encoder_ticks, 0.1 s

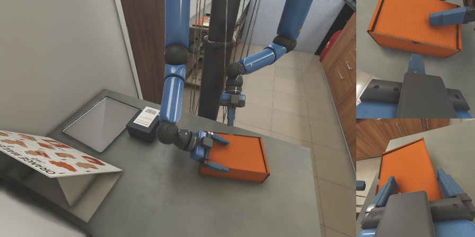R joints 2 18 58 64 -82 -93, 542 -36 89, 7 89 -45, 98 -15 -14, 94. L joints -54 -19 108 -40 -60 61, 383 13 87, 74 -6 -67, -8 -100 0, 0. Torso joints 811. Base. Camera 854 -174 610, -68 -5 -73, -6 100 -2
2075,2257,2702,2780,1116,992,94,1437,1833,3273,1589,1368,2737,0,811,0,0,2048

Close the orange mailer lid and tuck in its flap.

2074,2255,2699,2771,1125,981,94,1439,1834,3274,1591,1368,2733,0,810,0,0,2048
